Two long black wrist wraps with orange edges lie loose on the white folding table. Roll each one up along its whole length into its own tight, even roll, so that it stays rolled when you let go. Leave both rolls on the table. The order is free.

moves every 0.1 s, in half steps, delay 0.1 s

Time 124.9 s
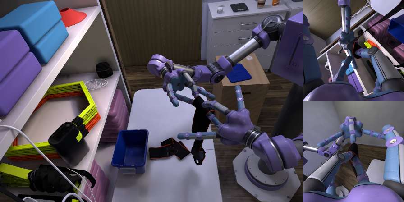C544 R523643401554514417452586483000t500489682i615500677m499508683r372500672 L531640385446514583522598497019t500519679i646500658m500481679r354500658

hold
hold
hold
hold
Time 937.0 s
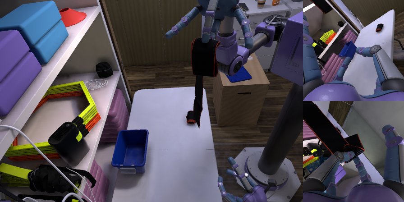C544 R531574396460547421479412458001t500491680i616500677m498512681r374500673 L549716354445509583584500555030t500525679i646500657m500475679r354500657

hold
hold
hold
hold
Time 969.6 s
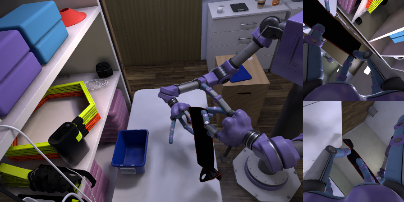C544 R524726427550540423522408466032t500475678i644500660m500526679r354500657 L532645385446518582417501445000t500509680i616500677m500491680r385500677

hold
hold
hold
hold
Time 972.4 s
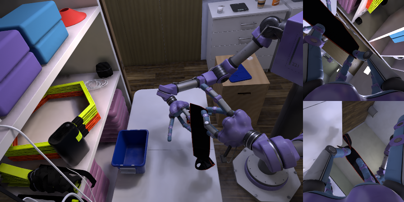C544 R523725429550540423522408466032t500475678i644500660m500526679r354500657 L532645386446518582417501445000t500509680i616500677m500491680r385500677

hold
hold
hold
hold
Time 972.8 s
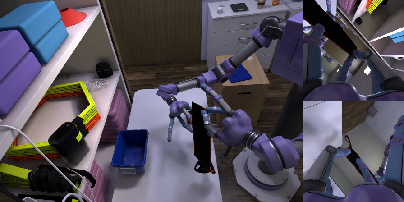C544 R523725429550540423522408466032t500475678i644500660m500526679r354500657 L532645386446518582417501445000t500509680i616500677m500491680r385500677

hold
hold
hold
hold
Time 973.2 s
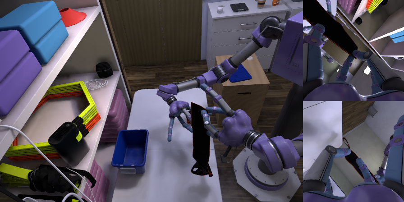C544 R523725429550540423522408466032t500475678i644500660m500526679r354500657 L532645386446518582417501445000t500509680i616500677m500491680r385500677

hold
hold
hold
hold
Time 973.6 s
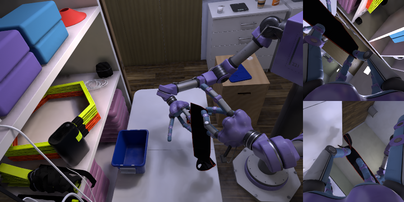C544 R523725429550540423522408466032t500474678i644500660m500526679r354500657 L532645386446518582417501445000t500509680i616500677m500491680r385500677

hold
hold
hold
hold
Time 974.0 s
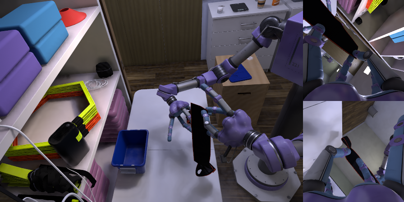C544 R523725429550540423522408466032t500474678i644500660m500526679r354500657 L532645386446518582417501445000t500509680i616500677m500491680r385500677

hold
hold
hold
hold
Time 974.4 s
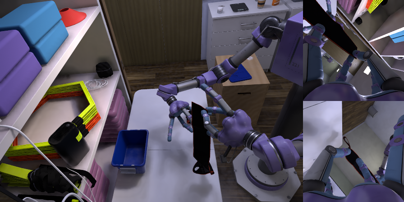C544 R523725429550540423522408466032t500475678i644500660m500526679r354500657 L532645386446518582417501445000t500509680i616500677m500491680r385500677

hold
hold
hold
hold
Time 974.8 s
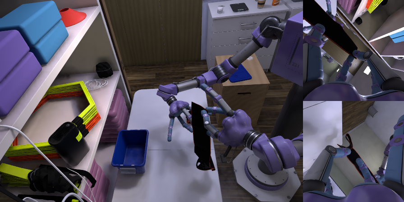C544 R523725429550540423522408466032t500475678i644500660m500526679r354500657 L532645386446518582417501445000t500509680i616500677m500491680r385500677

hold
hold
hold
hold
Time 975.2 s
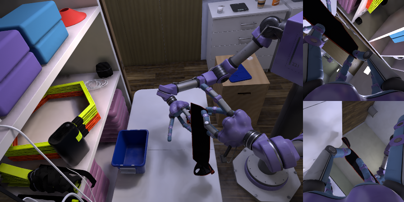C544 R523725429550540423522408466032t500475678i644500660m500526679r354500657 L532645386446518582417501445000t500509680i616500677m500491680r385500677

hold
hold
hold
hold
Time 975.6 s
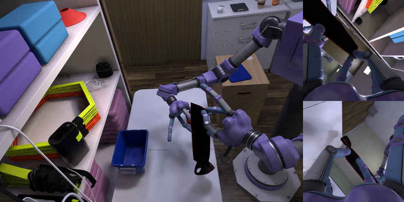C544 R523725429550540423522408466032t500475678i644500660m500526679r354500657 L532645386446518582417501445000t500509680i616500677m500491680r385500677

hold
hold
hold
hold
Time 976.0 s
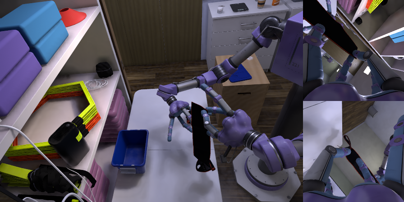C544 R523725429550540423522408466032t500475678i644500660m500526679r354500657 L532645386446518582417501445000t500509680i616500677m500491680r385500677

hold
hold
hold
hold
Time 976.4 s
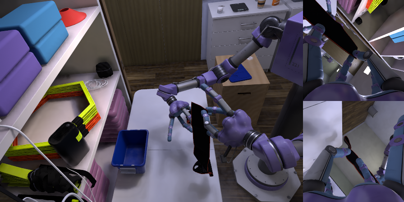C544 R523725429550540423522408466032t500475678i644500660m500526679r354500657 L532645386446518582417501445000t500509680i616500677m500491680r385500677

hold
hold
hold
hold
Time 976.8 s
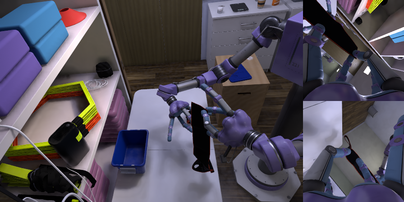C544 R523725429550540423522408466032t500475678i644500660m500526679r354500657 L532645386446518582417501445000t500509680i616500677m500491680r385500677

hold
hold
hold
hold
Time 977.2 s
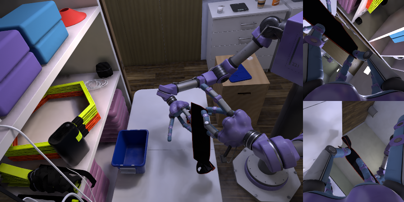C544 R523725429550540423522408466032t500475678i644500660m500526679r354500657 L532645386446518582417501445000t500509680i616500677m500491680r385500677

hold
hold
hold
hold
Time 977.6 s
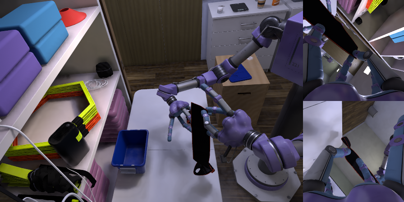C544 R523725429550540423522408466032t500475678i644500660m500526679r354500657 L532645386446518582417501445000t500509680i616500677m500491680r385500677

hold
hold
hold
hold
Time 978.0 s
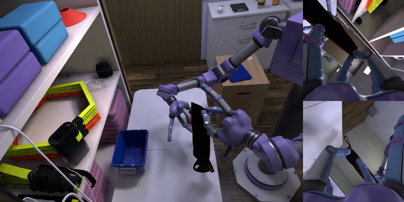C544 R523725429550540423522408466032t500475678i644500660m500526679r354500657 L532645386446518582417501445000t500509680i616500677m500491680r385500677

hold
hold
hold
hold
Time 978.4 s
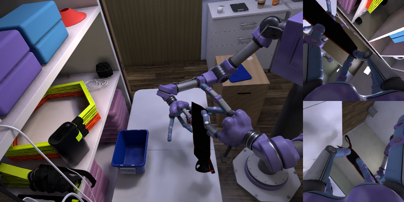C544 R523725429550540423522408466032t500475678i644500660m500526679r354500657 L532645386446518582417501445000t500509680i616500677m500491680r385500677

hold
hold
hold
hold
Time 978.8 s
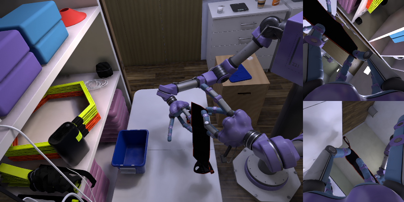C544 R523725429550540423522408466032t500475678i644500660m500526679r354500657 L532645386446518582417501445000t500509680i616500677m500491680r385500677

hold
hold
hold
hold
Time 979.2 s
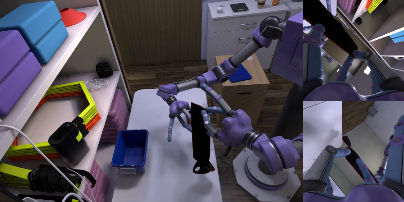C544 R523725429550540423522408466032t500475678i644500660m500526679r354500657 L532645386446518582417501445000t500509680i616500677m500491680r385500677

hold
hold
hold
hold
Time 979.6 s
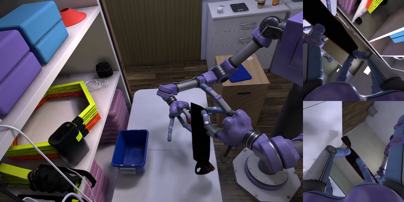C544 R523725429550540423522408466032t500475678i644500660m500526679r354500657 L532645386446518582417501445000t500509680i616500677m500491680r385500677

hold
hold
hold
hold
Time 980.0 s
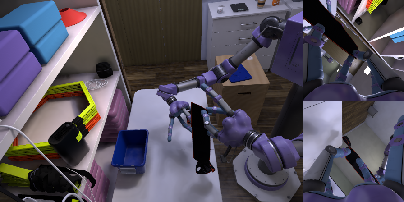C544 R523725429550540423522408466032t500475678i644500660m500526679r354500657 L532645386446518582417501445000t500509680i616500677m500491680r385500677

hold
hold
hold
hold
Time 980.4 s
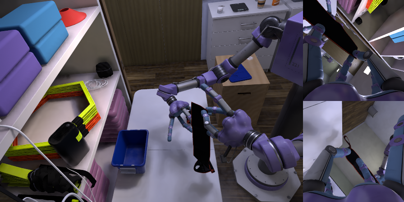C544 R523725429550540423522408466032t500475678i644500660m500526679r354500657 L532645386446518582417501445000t500509680i616500677m500491680r385500677

hold
hold
hold
hold
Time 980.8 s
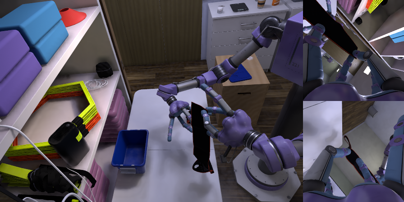C544 R523725429550540423522408466032t500475678i644500660m500526679r354500657 L532645386446518582417501445000t500509680i616500677m500491680r385500677

hold
hold
hold
hold
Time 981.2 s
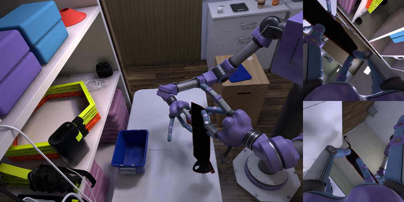C544 R523725429550540423522408466032t500475678i644500660m500526679r354500657 L532645386446518582417501445000t500509680i616500677m500491680r385500677

hold
hold
hold
hold
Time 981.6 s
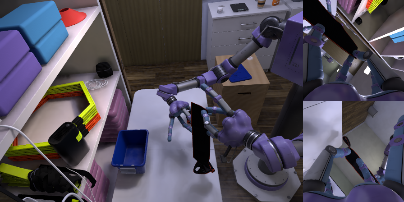C544 R523725429550540423522408466032t500475678i644500660m500526679r354500657 L532645386446518582417501445000t500509680i616500677m500491680r385500677

hold
hold
hold
hold
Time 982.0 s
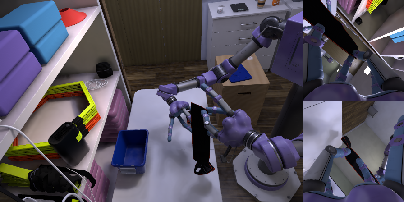C544 R523725429550540423522408466032t500475678i644500660m500526679r354500657 L532645386446518582417501445000t500509680i616500677m500491680r385500677

hold
hold
hold
R497510488500502500500t500498500m500502500
R494522474498506498500
